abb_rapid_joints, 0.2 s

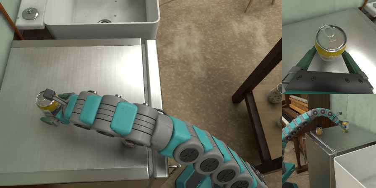R joints -71 10 19 5 -48 25 -166, 705 341 884, 69 20 -69, 28 -96 0, 80. Torso joints 201. Camera 298 382 1610, 28 -34 -89, -74 -67 2
MoveAbsJ [-71.3,9.7,18.6,5.2,-48.2,24.6,-166.0], vmax, fine, tool0;
g_MoveTo 80.0;
Set_torso [201.3];

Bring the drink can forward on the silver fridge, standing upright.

g_MoveTo 73.0;
